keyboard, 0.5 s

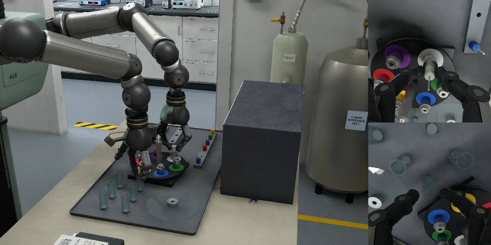R -129 598 1065, -1 100 0, -55 -1 84, 28, tips 0 -24 145, 23 101 131, 0 22 147, -23 101 131. L -31 589 1218, -4 100 -1, 94 4 -34, 12, tips 0 16 145, 23 -86 141, 0 -14 147, -23 -89 140. Base. Camera 670, 0 38 92, 100 0 0

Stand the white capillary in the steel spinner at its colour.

R> f14 x8 thumb 0 1 -1 index 0 -1 0 middle 0 -4 -1 ring 0 -1 0 L> d1 r6 z16 thumb 0 8 0 index 0 -8 -5 middle 0 -9 0 ring 0 -6 -4
